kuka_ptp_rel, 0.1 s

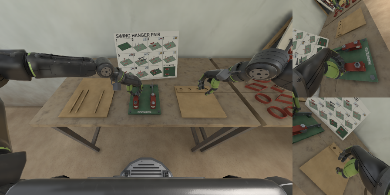R joints 122 77 -113 124 79 -63 36, 435 -287 119, -1 -1 -100, 97 25 -1, 24, tips 15 27 124, 24 66 125, 6 66 125, -10 40 66, -21 39 59. L joints 110 38 -119 106 105 -32 -6, 471 58 52, 2 -3 -100, -42 91 -3, 11, tips 15 -33 124, 23 -58 125, 6 -61 125, -10 -42 58, -22 -41 53. Torso joints 328. Base. Head 0 50. Camera 99 -1 463, 64 0 -77, 0 -100 0

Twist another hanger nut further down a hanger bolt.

R: PTP_REL {A1 0.07, A2 -0.04, A3 0.05, A4 -0.04, A5 0.10, A6 -0.08, A7 -0.03}
R: GRIP(24.2)
L: PTP_REL {A1 -5.52, A2 -0.08, A3 7.22, A4 -4.14, A5 4.80, A6 -7.37, A7 -13.00}
L: GRIP(0.0)
L: SET_ring({ring_x 0.1, ring_y 0.2, ring_z -1.0})
